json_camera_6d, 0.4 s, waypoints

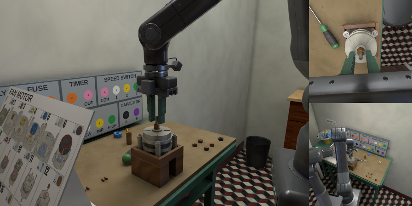R 6 43 619, 1 97 24, 76 15 -63, 24. Base. Camera 381, -1 -97 -24
{"arm": {"position": [0.006, 0.043, 0.619], "rotation": [0.650, -0.192, 0.735, 0.760, 0.150, -0.633], "gripper": 0.024}, "base": [0.000, 0.000, 0.000]}

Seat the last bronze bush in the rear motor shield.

{"arm": {"position": [0.006, 0.044, 0.619], "rotation": [0.650, -0.189, 0.736, 0.759, 0.150, -0.633], "gripper": 0.010}, "base": [0.000, 0.000, 0.000]}
